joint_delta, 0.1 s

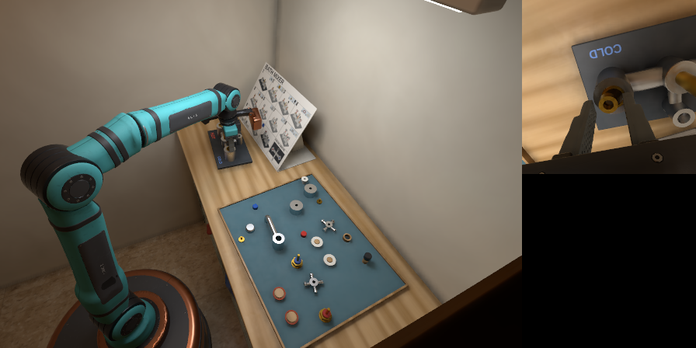R joints -14 7 96 0 77 39, 701 155 86, 0 0 -100, 43 90 0, 32. Camera 214 -563 825, 46 51 -73, 74 -67 0

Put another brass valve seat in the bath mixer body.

R500499501500499500478
